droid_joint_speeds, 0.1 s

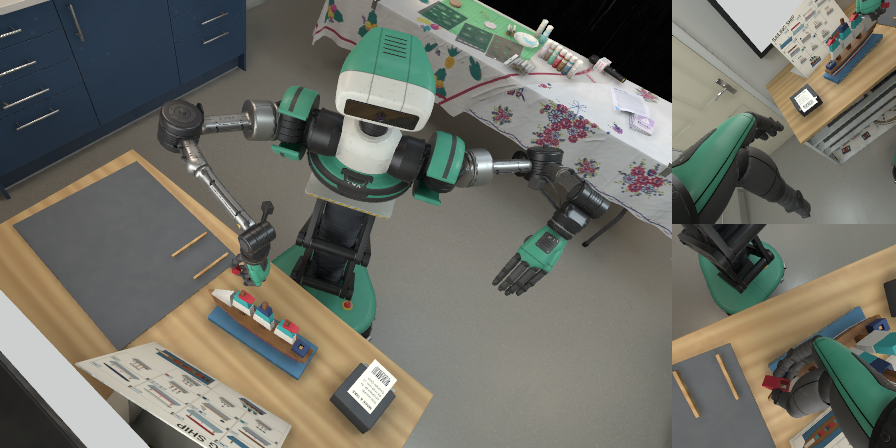R joints 117 51 -111 113 99 -87 -36, 412 -222 163, 2 -67 -74, -10 73 -67, 12, tips 15 32 124, 24 59 125, 6 60 125, -10 42 56, -22 42 51. L joints 92 118 -50 120 124 -84 -18, 297 412 364, 0 0 -100, -87 49 1, 96, tips 15 12 123, 21 -106 124, 4 -106 125, -13 -107 122, -28 -104 102. Torso joints 245. Base. Camera 894 -8 1146, -59 -1 -81, -25 95 17

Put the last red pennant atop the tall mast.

[0.06, 0.04, 0.11, 0.06, -0.08, 0.14, 0.70, 1.00, 0.000, 0.000, 0.000, 0.000, 0.000, 0.000, 0.000, 0.000, 0.000, 0.000, 0.000, 0.000, 0.000, 0.000, 0.000, 0.00, 0.00, 0.00, 0.00, 0.00, 0.00, 0.00, 0.00, 0.000, 0.000, 0.000, 0.000, 0.000, 0.000, 0.000, 0.000, 0.000, 0.000, 0.000, 0.000, 0.000, 0.000, 0.000, 0.000, 0.000, 0.000, 0.00]
